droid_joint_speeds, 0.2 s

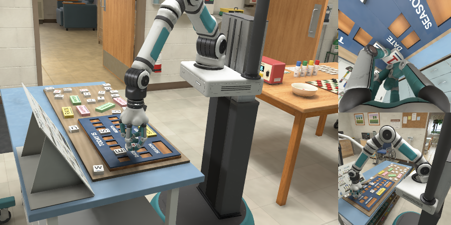R joints -37 42 99 3 35 -55, 511 354 79, 4 7 -100, -1 100 7, 30, tips 0 -28 146, -20 7 93, 11 17 147, -11 17 148, 13 4 122. Torso joints 698. Base. Camera 806 1489 684, -33 -87 -37, -94 33 7

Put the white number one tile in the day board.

[-0.19, -0.24, 0.49, 0.04, -0.34, -0.24, 0.91, 0.000, 0.000, 0.000, 0.000, 0.000, 0.000, 0.000, 0.000, 0.000, 0.000, 0.000, 0.000, 0.000, 0.000, 0.000, 0.000, 0.000, 0.000, 0.00]
